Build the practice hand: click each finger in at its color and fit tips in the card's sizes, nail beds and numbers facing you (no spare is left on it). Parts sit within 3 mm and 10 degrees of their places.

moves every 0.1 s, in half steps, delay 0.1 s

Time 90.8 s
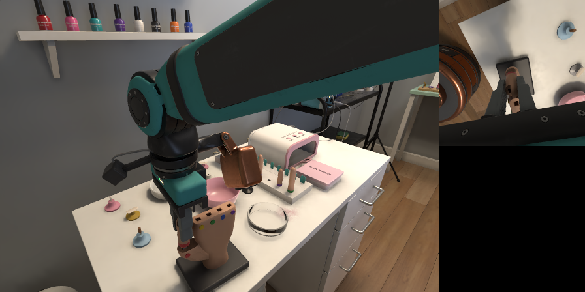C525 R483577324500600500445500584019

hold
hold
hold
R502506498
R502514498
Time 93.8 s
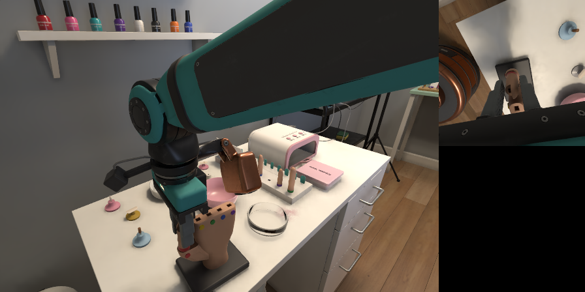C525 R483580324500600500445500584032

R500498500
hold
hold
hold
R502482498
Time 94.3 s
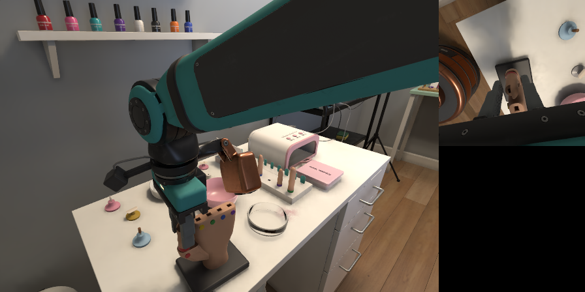C525 R483580324500600500445500584032

R502464498
R502442500500498500500
R505428503500496500500
R513428515500488500500
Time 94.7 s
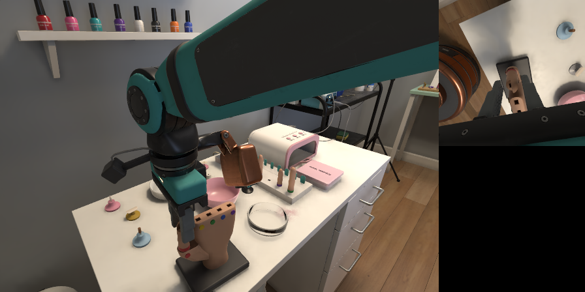C525 R483575324501600500445500583032

R528440530500478500500
R550458555500462500500
R568474577500448500500
R579488592500438500500
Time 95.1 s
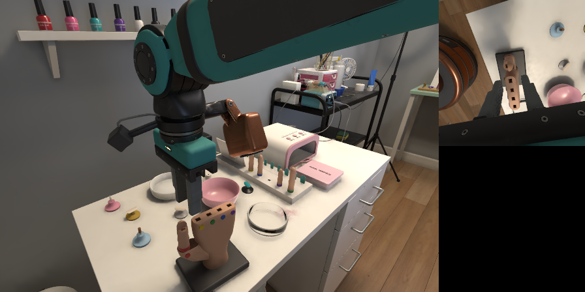C525 R487564329500600500435500576032

R584502597500434500500
R583510599500434500500
R584516597502434500500
R584520597502434500500
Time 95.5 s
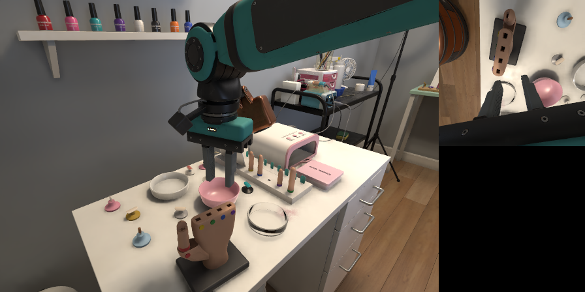C525 R503564348500600499409500541032

R584524597502432500500
R584526597500432500500
R584526595500434500500
R582528595502434500500
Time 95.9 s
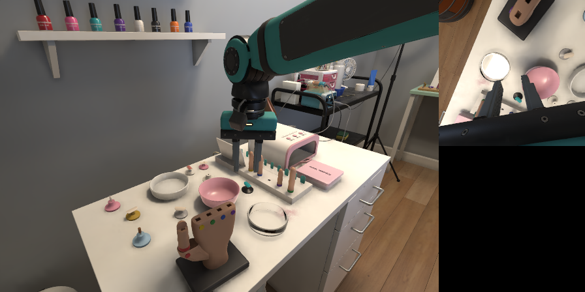C525 R516568363500600499400500505032

R582528595502434500500
R582532595502432500500
R580532594502434498500
R576530587502440498500
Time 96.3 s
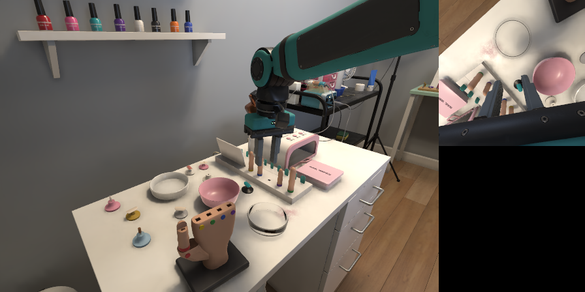C525 R531573381499600499406499465032

R568526577502450500500
R551520558500468500500
R535514538
R518504520
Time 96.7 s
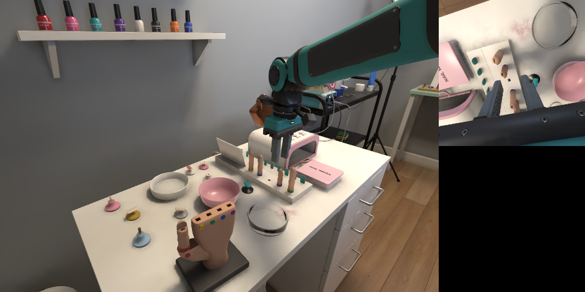C525 R544579395499600499422499437032

hold
hold
hold
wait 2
R499498496
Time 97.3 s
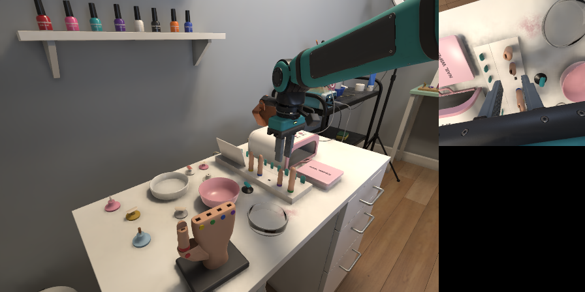C525 R546580398500600500423500436032

R497498495
hold
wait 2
R500504498
R501516496
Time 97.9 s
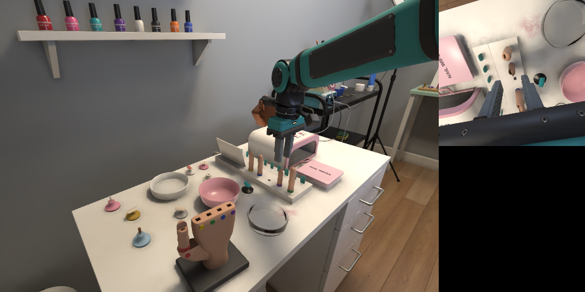C525 R546580398500600500423500436032

R501538496
R501554496
R498564498
R498564498
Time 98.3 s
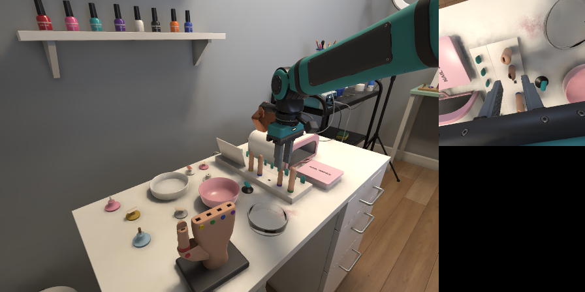C525 R546586397500600499423500436032

R498550498
R500534498
R500516498
R500506498
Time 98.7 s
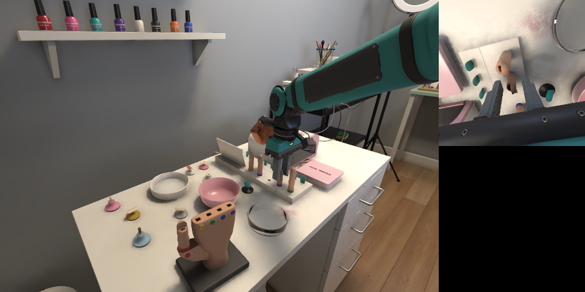C525 R546596397500600499423500436032

hold
R500498498502500500468
hold
hold
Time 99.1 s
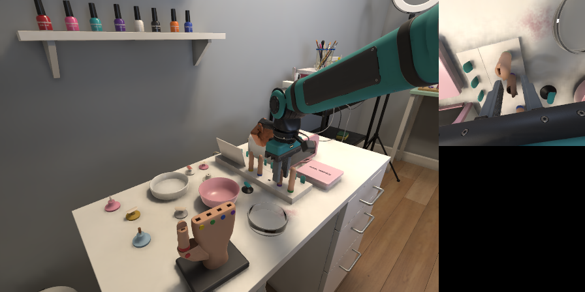C525 R546597398500600500423500436020

hold
hold
hold
R500470498
R499444496500502500500
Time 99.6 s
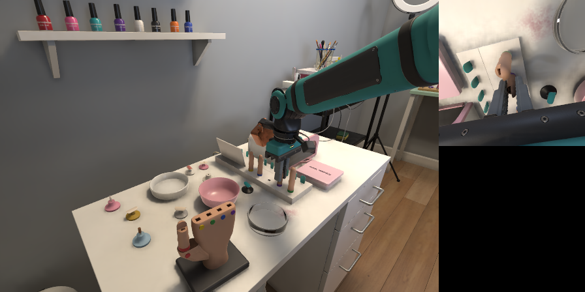C525 R546597398500600500423500436014

R497412493500514500500
R495396487500532500500
R486388470500550500500
R477388452500564500500
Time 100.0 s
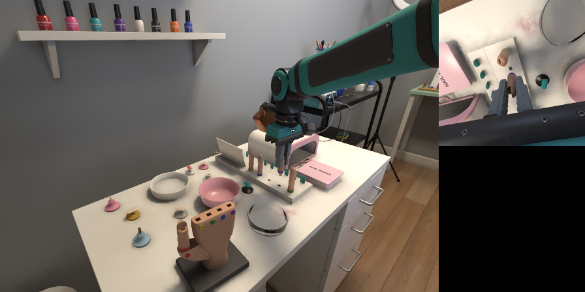C525 R545582396500600500416500445014

R465400431500572500500
R457414413500574500500
R449436400498574500500
R447452393498574500500
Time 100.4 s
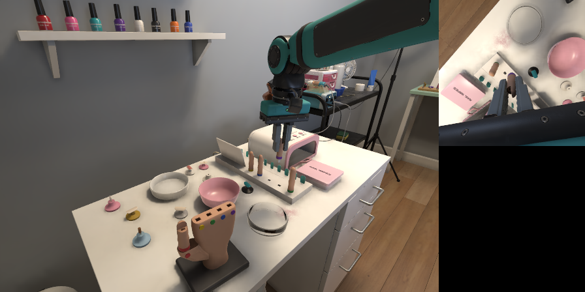C525 R539566384500600500401500486014

R444464388498574500500
R442470386500574500500
R438472385500574500500
R435474388500574500500
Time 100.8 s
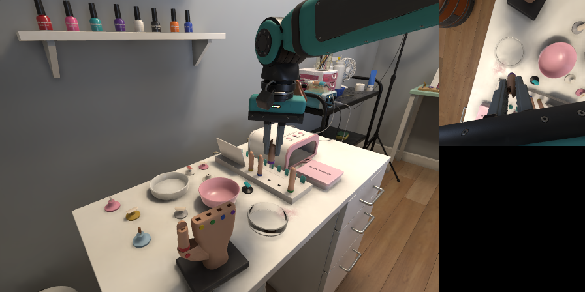C525 R528559365500600500405500531014

R431480392498574500500
R426486397498572502500
R423494408500566502500
R424500423500556502500
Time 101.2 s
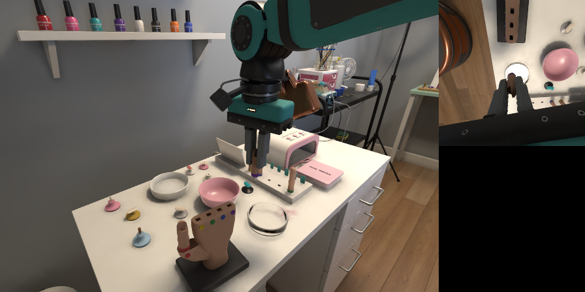C525 R516556346500600500428500570014

R438504446500536500500
R456506466
R477504485
hold
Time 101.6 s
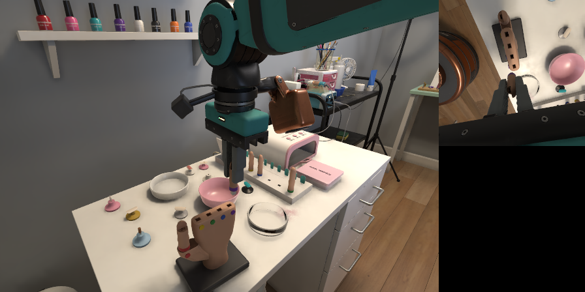C525 R505557337501600500444500583014

hold
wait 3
R500498500500502500500
R502498500
hold
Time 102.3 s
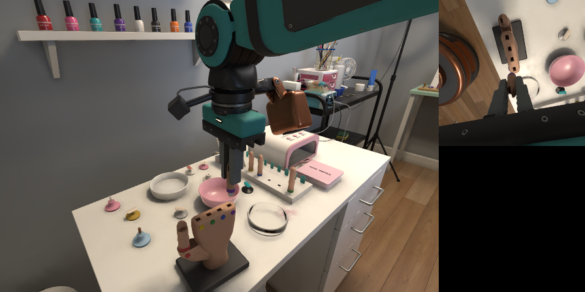C525 R505558337500600500445500583014

hold
hold
R500504502
R497512504
R497520504
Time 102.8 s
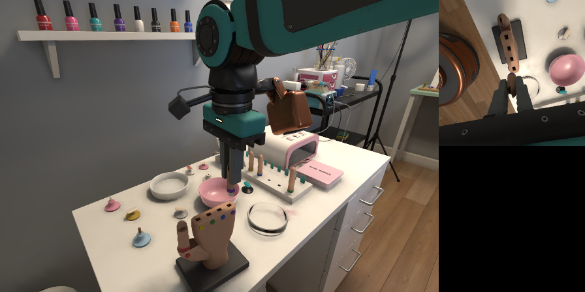C525 R505558337500600500445500584014

R497526504
R500526502
R500528500
R502524498
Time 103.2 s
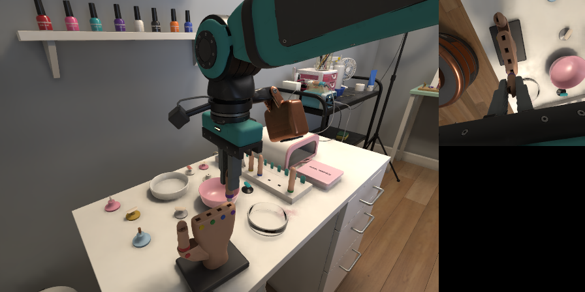C525 R504562338500600500445500584014

R500518498
R502510498
hold
hold
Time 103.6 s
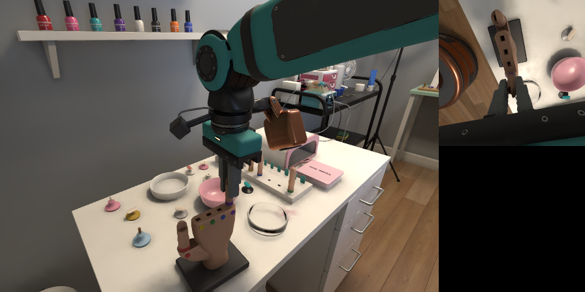C525 R504566338500600500445500584014

hold
R500506498
R500514498
R500520498
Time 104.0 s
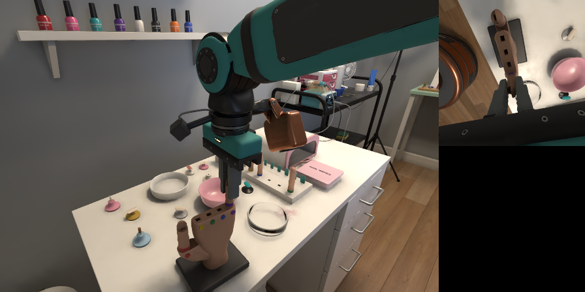C525 R504567338500600500445500584014

R502524498
R502526500
hold
R502524498
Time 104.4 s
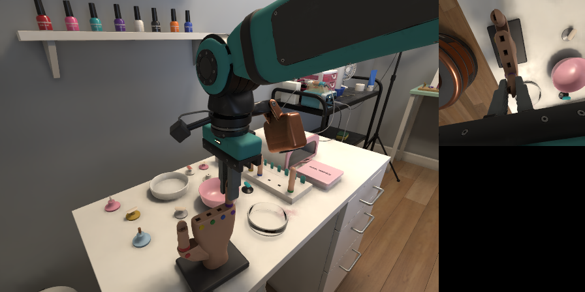C525 R504567338500600501445500584014

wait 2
R502516498
R502508498
R502500498
R502494498
R502492498
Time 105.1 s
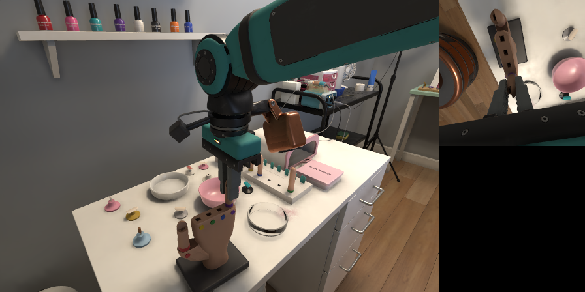C525 R504567338501600500445500584014

hold
hold
R502496498500500500500
hold
hold
hold
R500498498
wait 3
R502498498500500500518
hold
hold
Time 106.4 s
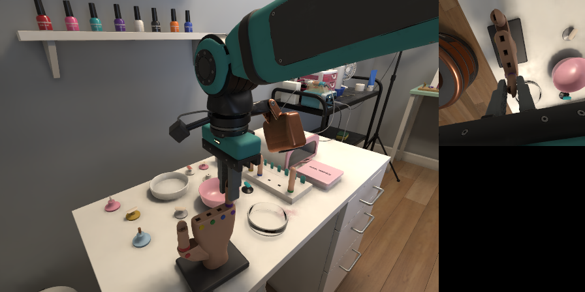C525 R504567338501600500445500584028

hold
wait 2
R500482498
R500466498
R500446498
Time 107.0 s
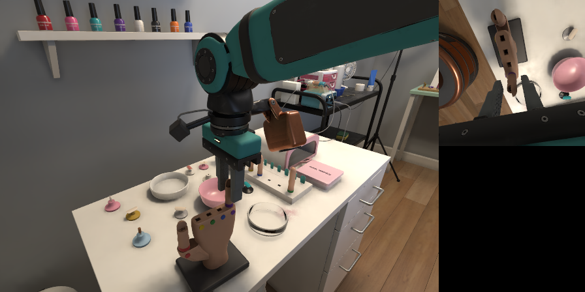C525 R504566338501600500445501584032

R502440500
R505448513500496502500
R512466529500488502500
R523488556500470500500
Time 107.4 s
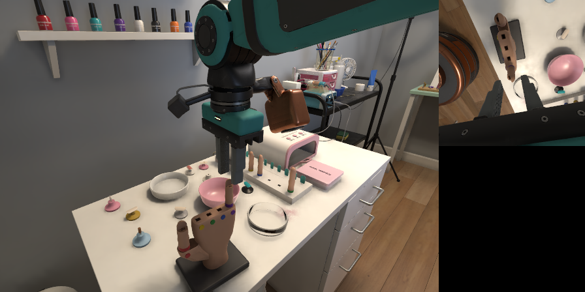C525 R505557339500600500444500583032

R532504580500450500500
R540516602500434500500
R544526611500424500500
R546532614502420500500
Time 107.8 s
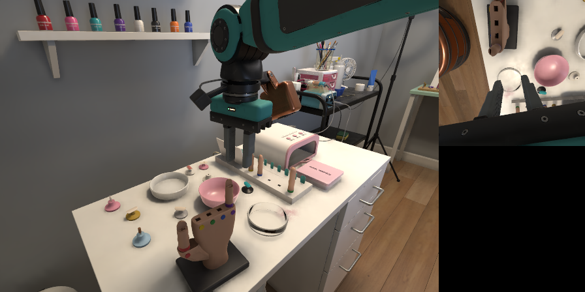C525 R510558354500600499421500561032

R546534614502418500500
R544536613502418500500
R543538615502418500500
R544542613502418500500
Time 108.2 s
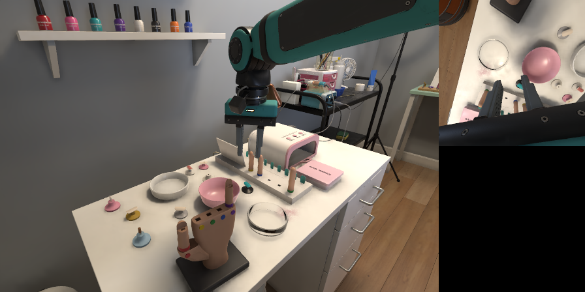C525 R518564375500600500401500515032

R544540613502418500500
R544540611500418500500
R542540611500420500500
R540540604502428500500
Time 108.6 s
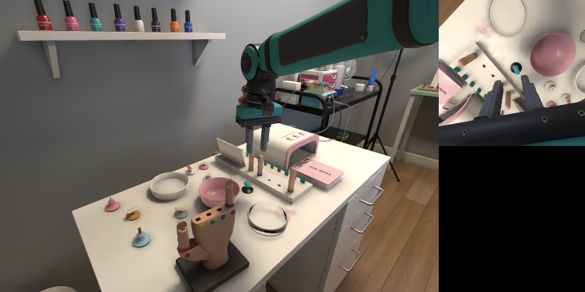C525 R526572395500600499406500465032

R536536593502440500500
R528526569502462500500
R519516547502480500500
R510506522
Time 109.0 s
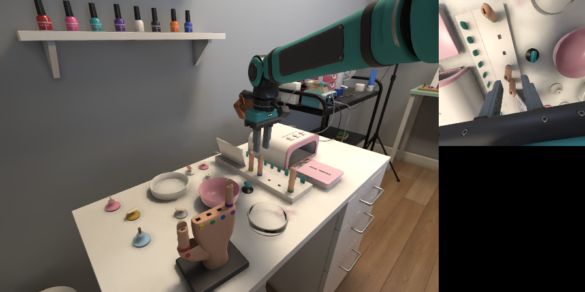C525 R532579411500600499423499436032

hold
hold
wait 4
R497496495
hold
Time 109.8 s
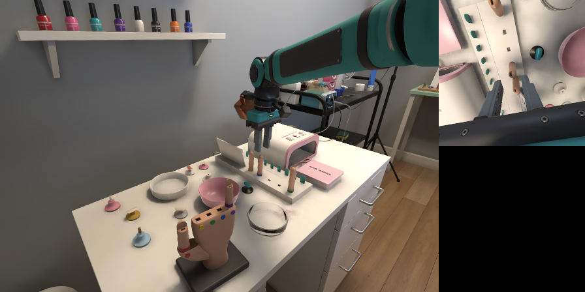C525 R533579413500600500424500435032

hold
hold
hold
R500510498
R500524498
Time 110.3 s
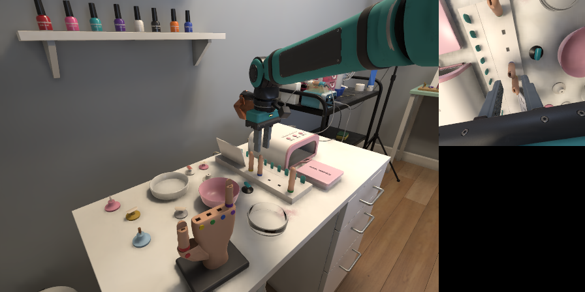C525 R533579413500600500424500435032

R500548498
R500562498
R500560498
R500546498
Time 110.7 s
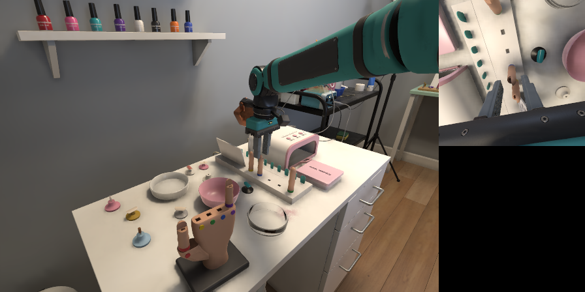C525 R533586413500600500424500435032

R500522498500500500500
hold
hold
R501496496500500500468
